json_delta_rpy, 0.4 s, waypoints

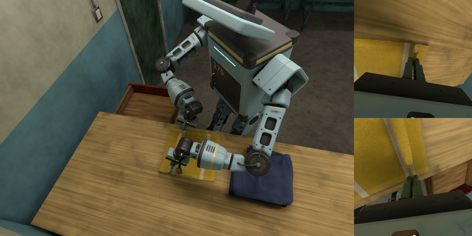R 350 6 884, 25 -23 -94, 68 -64 34, 5. L 505 187 885, 30 -19 -93, 68 -64 35, 4. Base. Camera 594 634 1893, -19 -56 -80, -89 44 -10

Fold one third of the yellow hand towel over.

{"right": {"position": {"x": -13.5, "y": 12.0, "z": -26.8}, "rotation": {"roll": -2.5, "pitch": -2.7, "yaw": 0.0}}, "left": {"position": {"x": -13.3, "y": 12.2, "z": -27.0}, "rotation": {"roll": -2.7, "pitch": -2.9, "yaw": 0.1}, "grip": 0.02}, "base": {"forward": 0.1, "left": -0.1, "turn_left": 0.0}}
